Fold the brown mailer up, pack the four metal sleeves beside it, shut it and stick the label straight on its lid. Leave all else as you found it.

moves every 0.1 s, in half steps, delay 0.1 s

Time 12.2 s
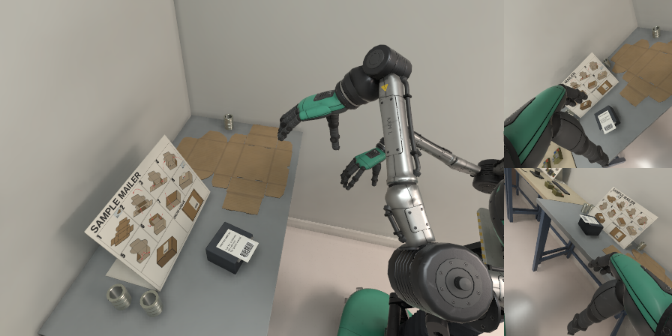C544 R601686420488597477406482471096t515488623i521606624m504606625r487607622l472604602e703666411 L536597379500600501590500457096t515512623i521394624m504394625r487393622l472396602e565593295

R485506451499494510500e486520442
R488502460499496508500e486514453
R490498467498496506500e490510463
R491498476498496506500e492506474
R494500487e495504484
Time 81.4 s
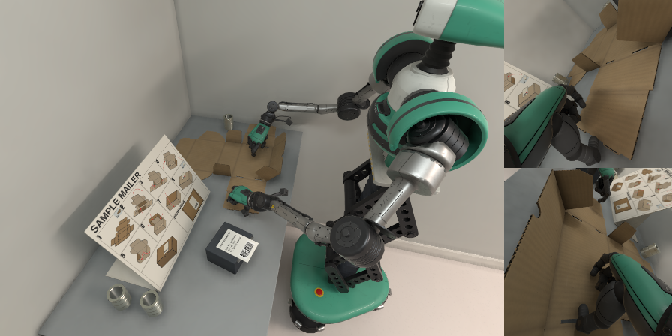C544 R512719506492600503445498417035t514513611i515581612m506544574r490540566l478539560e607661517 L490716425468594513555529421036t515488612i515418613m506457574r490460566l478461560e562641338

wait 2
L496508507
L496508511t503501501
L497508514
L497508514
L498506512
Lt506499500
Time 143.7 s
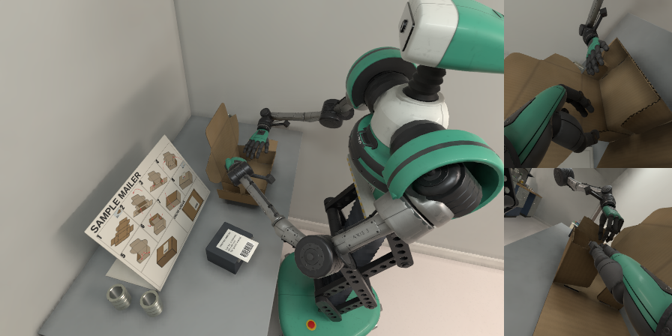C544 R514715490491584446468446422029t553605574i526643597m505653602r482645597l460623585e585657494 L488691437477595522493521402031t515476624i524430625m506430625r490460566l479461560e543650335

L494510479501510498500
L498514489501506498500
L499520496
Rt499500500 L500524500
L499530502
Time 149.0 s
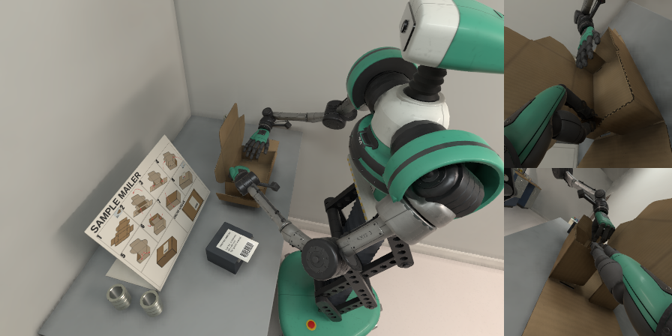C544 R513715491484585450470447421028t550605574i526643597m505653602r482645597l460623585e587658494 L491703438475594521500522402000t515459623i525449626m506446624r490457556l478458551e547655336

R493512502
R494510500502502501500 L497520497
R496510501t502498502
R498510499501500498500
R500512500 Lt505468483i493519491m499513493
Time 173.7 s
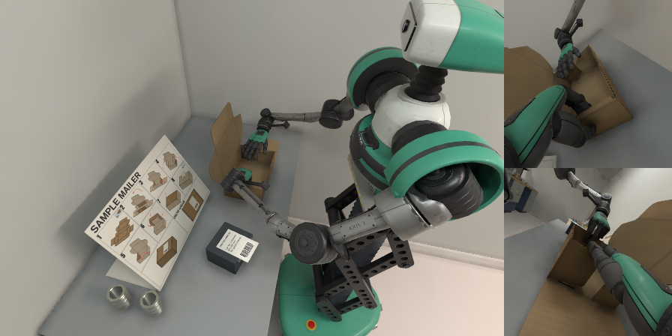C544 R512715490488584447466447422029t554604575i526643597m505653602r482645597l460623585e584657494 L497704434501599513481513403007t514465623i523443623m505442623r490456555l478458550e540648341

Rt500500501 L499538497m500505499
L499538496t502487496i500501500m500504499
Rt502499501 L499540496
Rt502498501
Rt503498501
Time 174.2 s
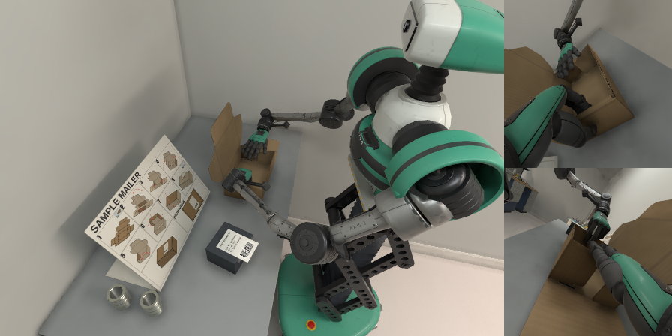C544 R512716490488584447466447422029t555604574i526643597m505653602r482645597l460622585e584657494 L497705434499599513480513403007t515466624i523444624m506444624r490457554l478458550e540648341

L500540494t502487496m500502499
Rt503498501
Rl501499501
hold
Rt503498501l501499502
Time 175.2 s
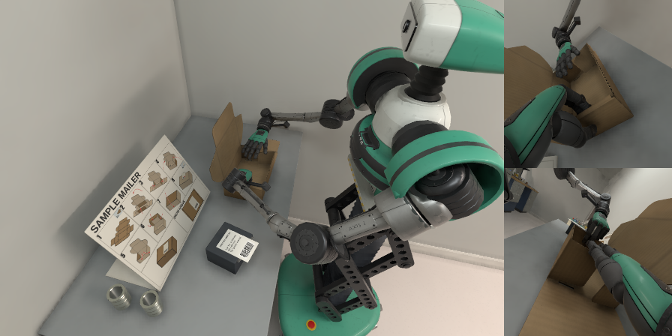C544 R512715490488584447466447422030t557604574i526643597m505653602r482645597l461623585e584657494 L497705434499599512480512403004t514465623i523446622m506445623r490456555l478459551e540648341

L499508497r500501501
Ll500499500
Li498515493
Rl499499501 L498508499m497517490
hold
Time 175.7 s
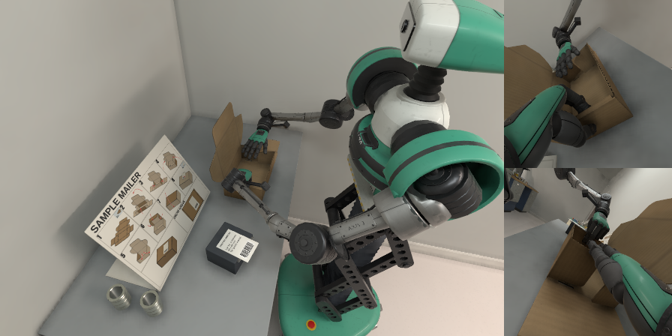C544 R512716491488584447466447422029t556604574i526643597m505653602r482645597l461623585e584657494 L497705434500599512480512403003t514464623i522446623m508445623r490457556l478458551e540648341

Rt501499502
Rl499499501 Lt507461479i497513493m499515491
Lt503481493i499506497m500507496
Rl498499500 Lt500501500i501500500m499500500r500500501
L499508497i501499500m498499500r500500501
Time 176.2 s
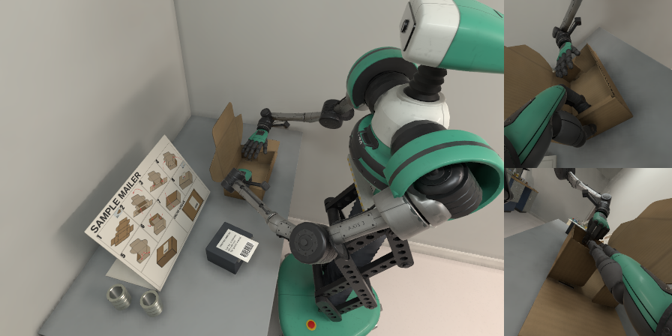C544 R512716491488584447466447422029t556604574i526643597m505653602r482645597l460623585e584657494 L497705434500599512480512403005t514465624i523446623m507445623r490457556l478458551e540648341

Rl499499501 Lt500501500i500498500m499498500
Rl500499502 Lm500499500
hold
Rl500499502 Lt501499499
Rl500499501 Li500501500
Rt501499501l499500500 Li500502500
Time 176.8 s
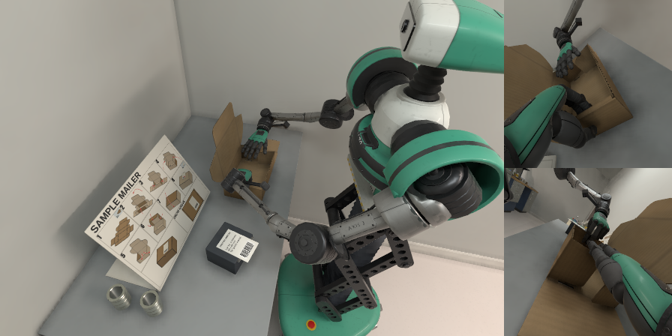C544 R512716491488584447466447422030t555604575i526643597m505653602r482645597l460624585e584657494 L497705434501599512481512403009t514467624i523444623m506443624r490456556l478458551e540648341

Rl500498502 Lt501500500i500494502m501497501r500503510l501503508
Lt501495499i500496501m501500500r500503509
R501510498 Lt502489498i499500500m500503499r500502505l501501504
Rl500498501 Lt502485495i499506498m499506497r500499499l501499498
Lt502488496m499505498r500499497
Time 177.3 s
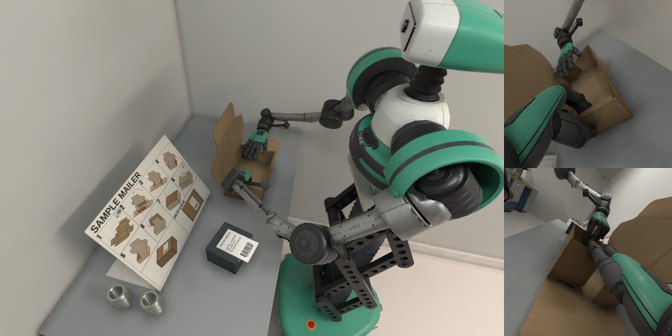C544 R512716490488584447466447422029t555604574i526643597m505653602r482645597l460623585e584657494 L497704434501599513481513403009t515465623i523441624m506442624r490460562l479461558e540648341

Lt501490497i500502500m500504499l501500498
Rl500498501 Lt501491498i500500501m500503500r500499498l500500498
Rl500499501 Lm500502500r500499498l500500498
Rt502498501 L500514500t502478491i499506497m500508496l500500498
Rl499501499 L500520500t505465482i498514493m499515492l500499498
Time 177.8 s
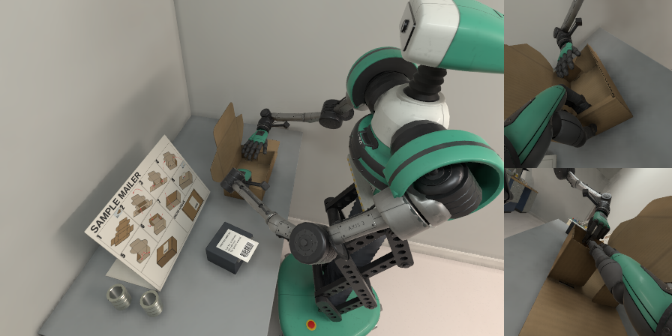C544 R512716490489584447466447423029t555604574i526643597m505653602r482645597l460621586e584657494 L497705434501599512480512403005t515464623i523444624m506444624r490457558l479460554e540648341

Rl499501500 L500522500t506460476i497517491m499518489r500501499
Rt501499502 L501524498t506459476i497517492m499518490r500501499
Rt503498502 L501526498l500499499
Rt501499502l500500501
Rt503498501 L498528499r500501499
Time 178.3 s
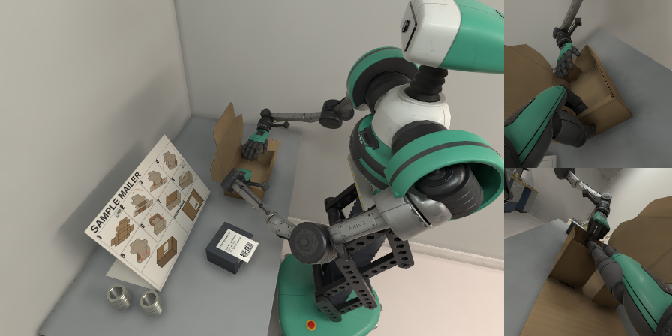C544 R512716490488584447466447422029t555604575i526643597m505653602r482645597l460623585e584657494 L497705434501599512480512403003t514463623i517445623m505445624r490456557l478458552e540648341

Rl500500501
Rl500498502
Rt503499500l501497503
Rl501496504
Rl499500499
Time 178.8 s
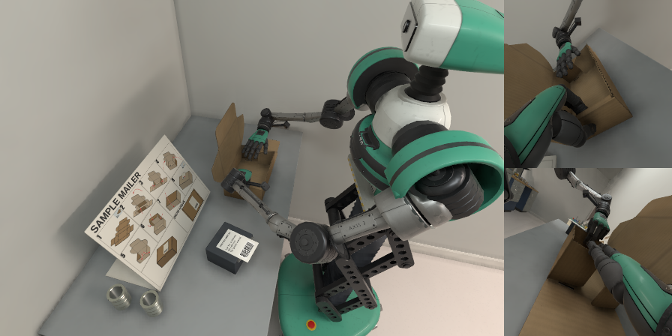C544 R512715490487584448467447422030t557603575i526643597m505653602r482645597l461622587e584657494 L497705434501599512480512403003t514463623i517446623m505445623r490456557l478458552e540648342

Rl499501497
Rl498502496
R498512495l498502496
R494510485l498501497
R493506483l499501497
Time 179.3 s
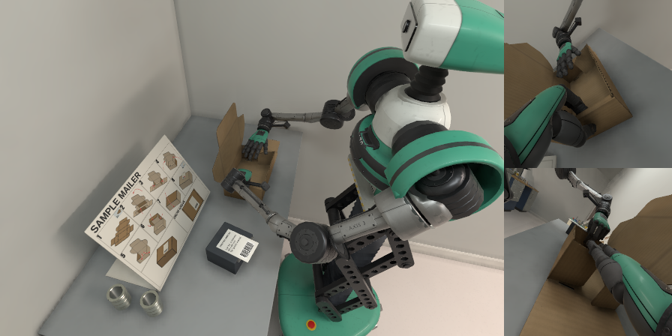C544 R512715490487584448467447422030t557603574i526643597m505653602r482645597l460622586e585657494 L497705434501599512480512403003t514463623i517446623m505445623r490456557l478458552e540648342

R494502487t499500500l499501497
R494490494l499501496
R496474499l499502495
R500454506503506499500t499501500l500501497
R508440513509514499500l501500501
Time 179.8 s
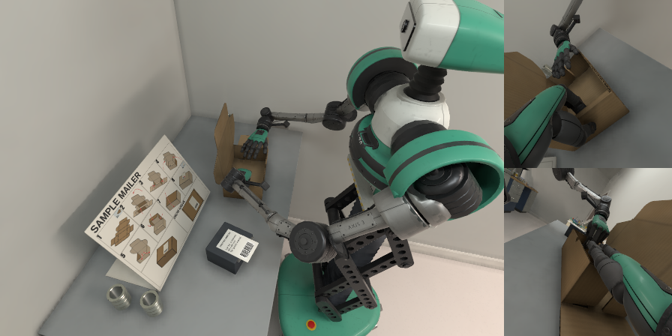C544 R512711487488585448466447422030t556603574i526643597m505653602r482645597l459623583e587658493 L497705435501599513480512403002t516461623i517443624m504445624r490457556l478458551e540648342

R517428518515522501500l501500501
R521422524518528502500l501499503
R520420528520532503500l500499501 L501528492
R519422530521532501500
R514446522515522501500
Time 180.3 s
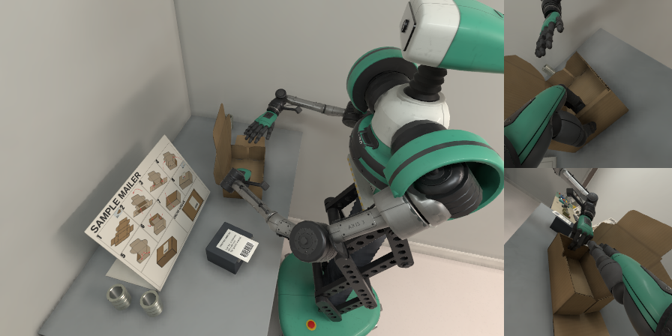C544 R517689495476592469446461426029t556604574i526643597m505653602r482645597l460622585e612656495 L497705435501599513480513403002t516461622i517443624m504445623r490457556l478458551e540648342

R505478510
L501530492
hold
hold
hold
L499508496499500497500
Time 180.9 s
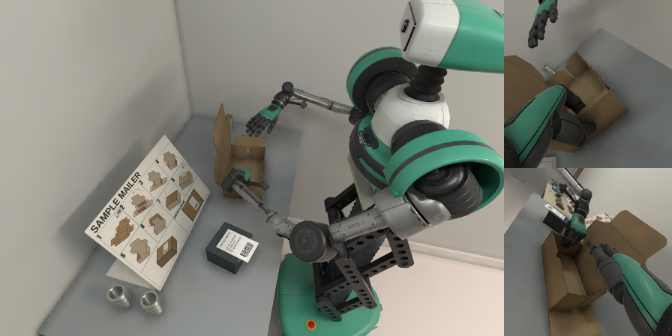C544 R518686496475593472443463427029t556604574i526643597m505653602r482645597l460622585e615656494 L497705435501599513480513403002t516461622i517443624m504445623r490457556l478458551e540648342

L500514487497498497500
L498516470
L495516447499496497500
L490516435499496497500
L489516433499496497500t504464478i503521490l500500499
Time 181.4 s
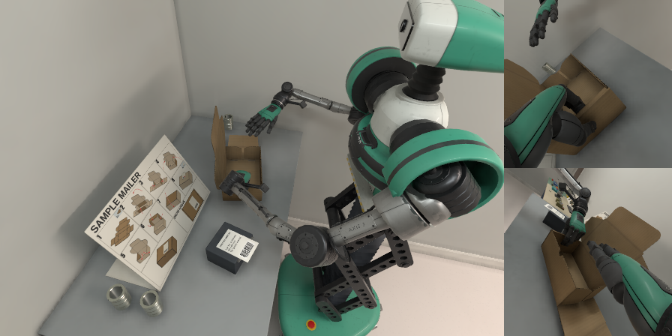C544 R518686496475593472443463427029t556604574i526643597m505653602r482645597l460622585e615656495 L496705429502599513482513403002t517460622i516442624m504445623r490457556l478458551e541649336

L489516433498496499500
L490516435496496499500
L490514435
L490514435498496499500
L490514435
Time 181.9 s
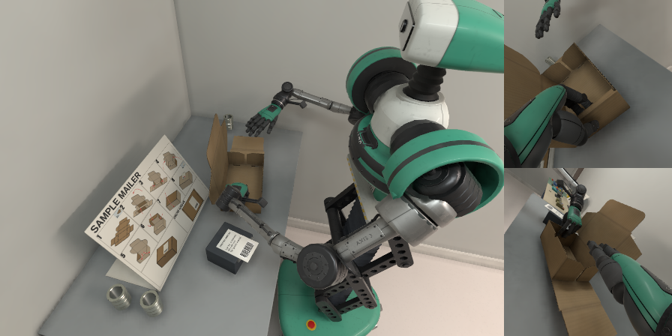C544 R518686496475593472443463427029t556604574i526643597m505653602r482645597l460622585e615656495 L493705415501599512485513402003t521461623i527443624m505445623r490457556l478458551e543649327

L491514440499496497500t499461476i492520490
L493512459
hold
L499512491
hold
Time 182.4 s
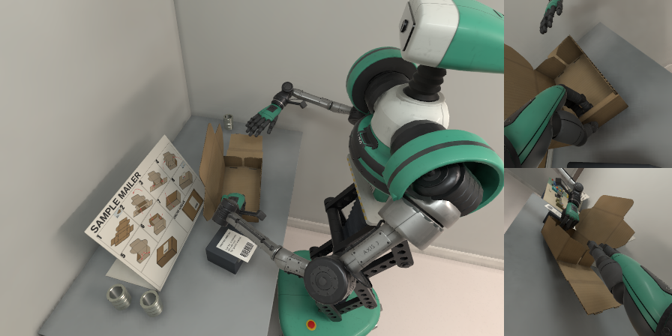C544 R518686496475593472443463427029t556604574i526643597m505653602r482645597l460622585e615656495 L492705405501599513487513402003t519462623i524444623m504445623r490457556l478458551e545649320

L500514494
L500518494
L500520494
L501522492
L500524494
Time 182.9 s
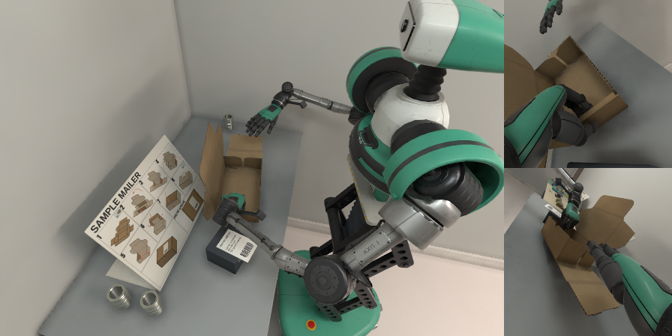C544 R518686496475593472443463427029t556604574i526643597m505653602r482645597l460622585e615656495 L492705405501599513487513402003t519462623i524444623m504445623r490457556l478458551e545649320

Lt502461476i496518492
hold
hold
hold
L499524496
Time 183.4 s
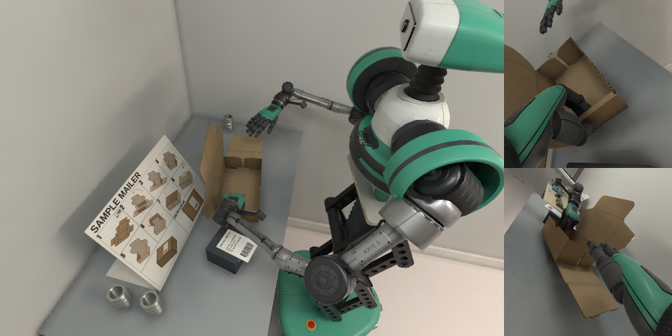C544 R518686496475593472443463427029t556604574i526643597m505653602r482645597l460622585e615656495 L492706405501599513487513402003t519461623i521443624m504444623r490457556l478458551e545649320

L500524500
L499524502
L499524502
L499524502
L501524504
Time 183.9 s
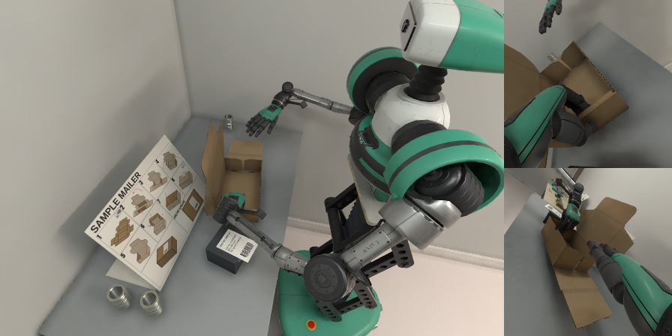C544 R518686496475593472443463427029t556604574i526643597m505653602r482645597l460622585e615656494 L492705406501599513486513402002t519461623i521443624m504445623r490457556l478458550e545649321

R496502501 L501524504
hold
L500522500
L500518500
L500514500
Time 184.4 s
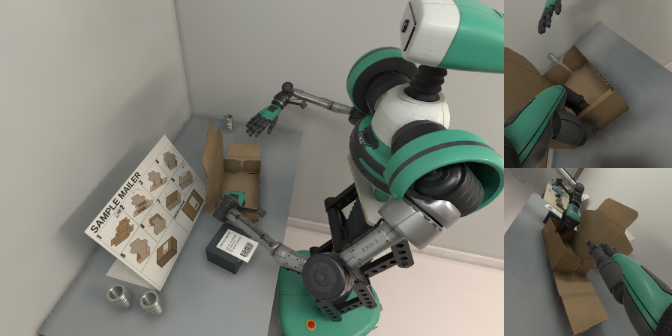C544 R518686496475593472443463427029t556604574i526643597m505653602r482645597l460622585e615656494 L492705407501599512486512402002t519461623i521443624m504445623r490456556l478458550e545649322

L499510497
L499506496
L500506494
L499506491
L498504487t502463478i499521490r500500499
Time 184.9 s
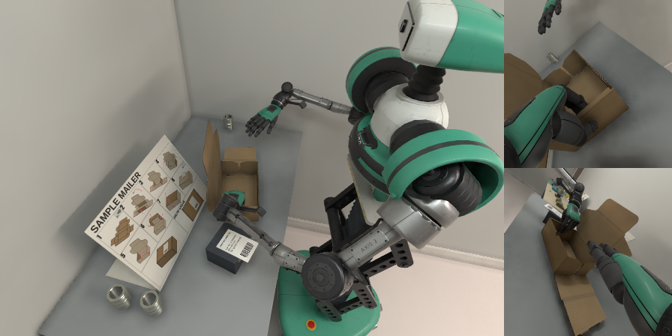C544 R518686496475593472443463427029t556604574i526643597m505653602r482645597l460622585e615656495 L492705407501599512486512402002t520461622i521442624m504445623r490457556l478458550e545649322

L500504483
L500504483
L500504487t500466479i502523489
L499508491
L500510494t498467479i501524488
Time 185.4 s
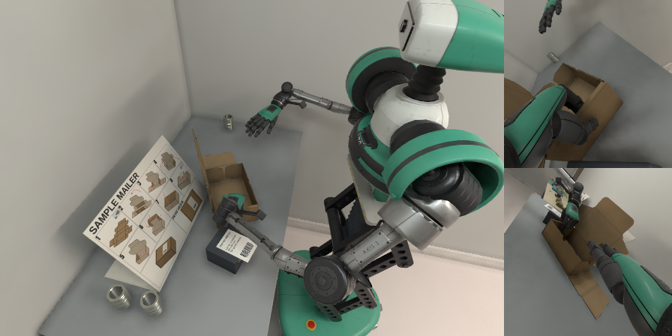C544 R518686496475593472443463427029t556604574i526643597m505653602r482645597l460622585e615656495 L492705404501599512487512402000t522458622i518441625m504446623r490457556l478458550e545649320

hold
Lt495466479i497524488
hold
L503510497t494466480
hold
